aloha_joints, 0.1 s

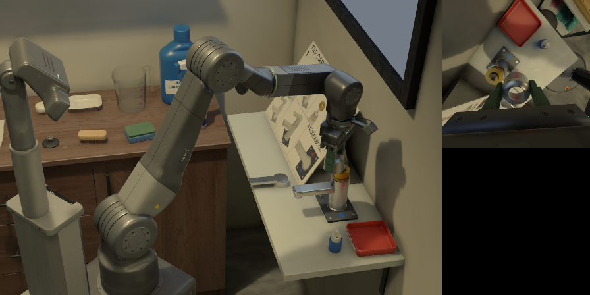R joints 20 41 63 0 75 -116, 589 -257 1060, 1 0 -100, -99 -10 -1, 51. Torso joints 488. Base. Camera -775 -910 2183, 64 49 -59, 61 -79 1
[0.342, 0.719, 1.108, 0.004, 1.307, -2.017, 0.46, 0.488, 0.000, 0.000, 0.000]

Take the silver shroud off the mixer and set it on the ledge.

[0.376, 0.665, 1.304, 0.001, 1.177, -1.696, 0.37, 0.488, 0.000, 0.000, 0.000]
